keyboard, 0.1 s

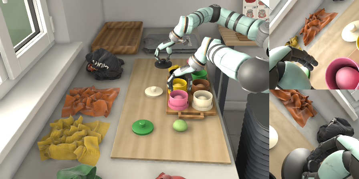R 115 565 1157, -1 100 0, -99 -1 11, 18, tips 12 25 104, 20 55 105, 5 56 105. L 157 560 891, 0 100 0, 99 0 -11, 55, tips 13 -5 105, 20 -73 106, 6 -73 105. Base. Camera 690, -3 53 85, 100 5 0

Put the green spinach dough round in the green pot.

R> d18 r1 s12 x15 L> a3 f5 s23
